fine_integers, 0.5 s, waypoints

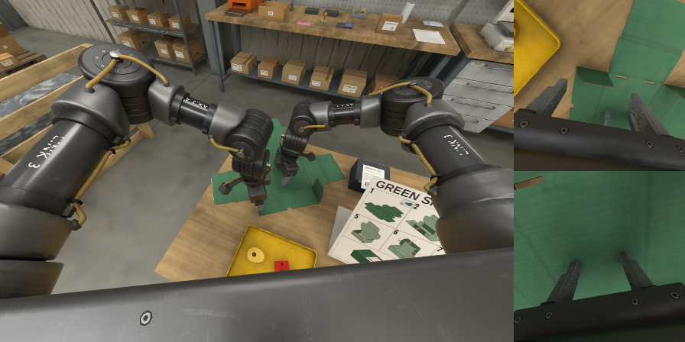R 521 -141 16, -2 13 -99, -99 -14 0, 63. L 403 -28 105, 12 -5 -99, 98 15 11, 95. Base. Head -5 55. Camera 118 -6 640, 57 -5 -82, -9 -100 0
52144,-14100,1581,-23045,19974,1519,6327,40291,-2797,10521,19664,22853,543,9523,0,0,0,-887,9606

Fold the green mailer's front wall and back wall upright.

52148,-14097,398,-23017,19953,1626,6339,40888,-2850,4321,19683,22873,590,9523,6,0,0,-876,9602
